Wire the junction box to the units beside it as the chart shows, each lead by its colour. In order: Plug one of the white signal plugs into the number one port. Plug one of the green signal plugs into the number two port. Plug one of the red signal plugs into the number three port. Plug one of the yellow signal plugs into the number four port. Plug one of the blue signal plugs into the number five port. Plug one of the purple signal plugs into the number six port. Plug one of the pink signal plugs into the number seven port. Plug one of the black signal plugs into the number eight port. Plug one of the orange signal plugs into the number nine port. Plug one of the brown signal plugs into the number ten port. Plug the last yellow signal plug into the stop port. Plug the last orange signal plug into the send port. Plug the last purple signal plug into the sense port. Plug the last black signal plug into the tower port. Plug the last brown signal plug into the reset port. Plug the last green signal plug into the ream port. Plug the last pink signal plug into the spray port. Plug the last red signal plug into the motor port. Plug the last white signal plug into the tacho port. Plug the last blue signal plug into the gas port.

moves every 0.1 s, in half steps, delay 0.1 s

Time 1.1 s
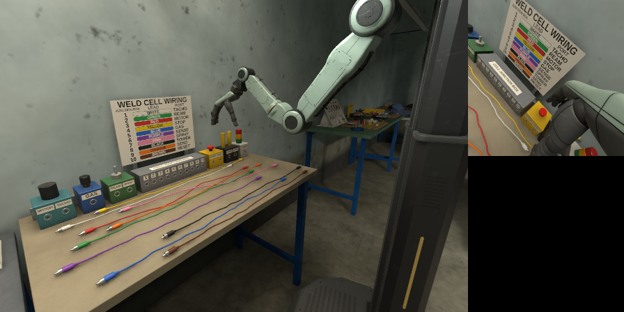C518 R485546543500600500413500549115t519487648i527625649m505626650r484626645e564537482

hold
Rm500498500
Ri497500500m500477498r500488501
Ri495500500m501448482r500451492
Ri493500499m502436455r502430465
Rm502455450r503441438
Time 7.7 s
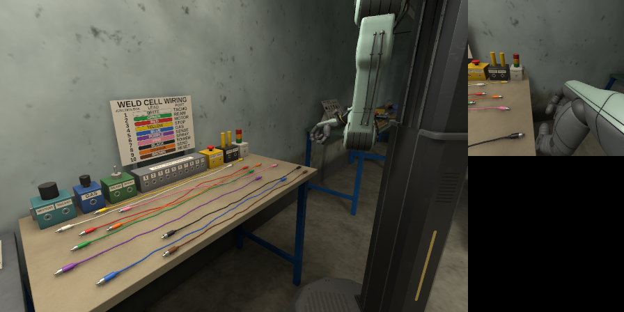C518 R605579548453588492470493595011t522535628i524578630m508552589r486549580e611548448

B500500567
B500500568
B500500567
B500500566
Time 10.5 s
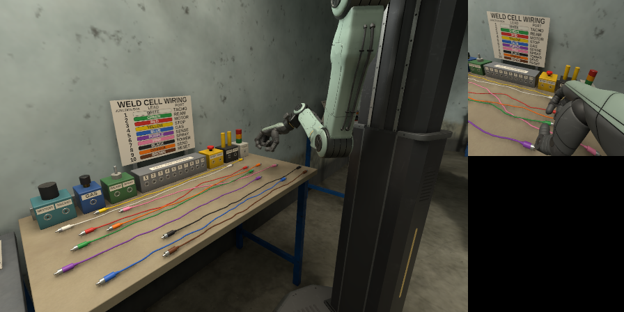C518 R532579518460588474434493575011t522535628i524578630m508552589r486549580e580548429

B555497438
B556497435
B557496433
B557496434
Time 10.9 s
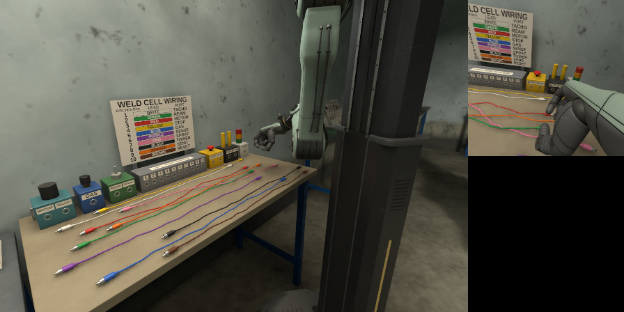C518 R529579524456588482451493587012t522535628i524578630m508552589r486549580e558548427

B556496436
B555496437
R502500501 B553497440
B550497444
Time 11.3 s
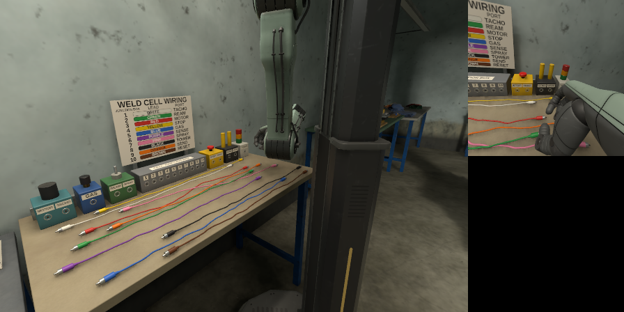C518 R528579530453588492470493595012t522535628i524578630m508552589r486549580e537548430

B547497446
B543497450
B539498456
B534498463
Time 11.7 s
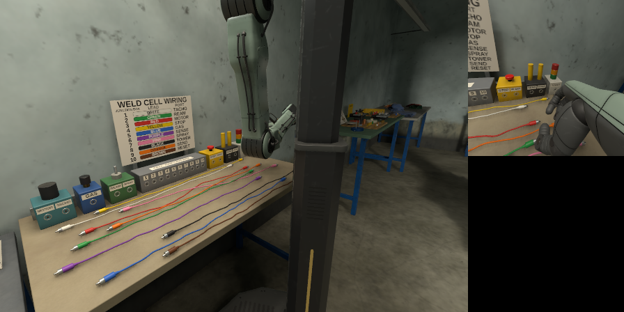C518 R527579536453588499486493599012t522535628i524578630m508552589r486549580e519548435

R500500500 B528498468
B522499475
B516499483
R501498498 B510499489
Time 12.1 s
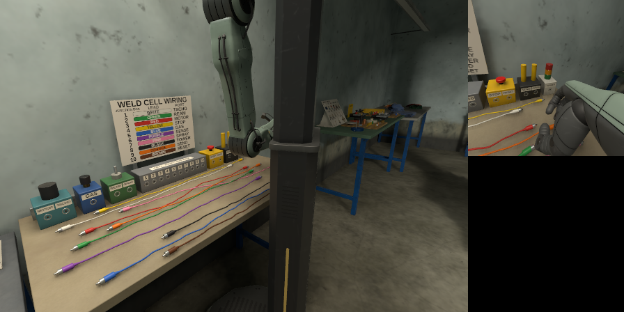C518 R527579539453588504495493600012t522535628i524578630m508552589r486549580e508548440

hold
R500500500
hold
hold
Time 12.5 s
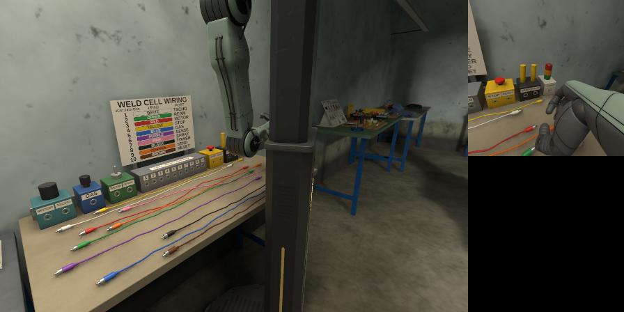C518 R526579539453588504496493600012t522535628i524578630m508552589r486549580e506548441

hold
hold
hold
hold
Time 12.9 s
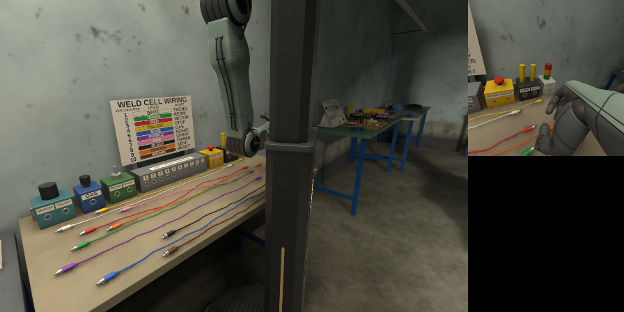C518 R527579539453588504496493600012t522535628i524578630m508552589r486549580e506548441

R480508507499514497500t500497500i499502500 B500500500
R460516514498528496500
R454518513497542494500
R459514511498552492500i500501500
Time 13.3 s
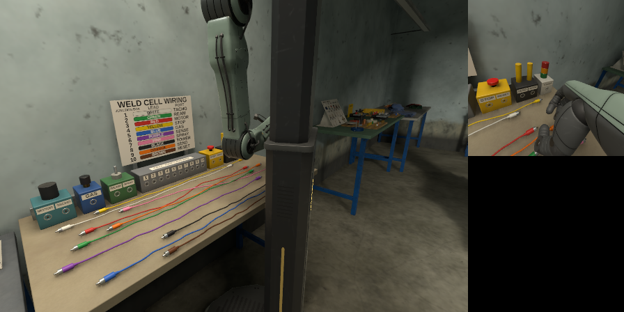C518 R522581542455589509510495599015t522532628i523580630m508552589r486549580e502549437

R466512508499550493500
R470510508499546495500
R473510510497542494500
R473510510497540494500
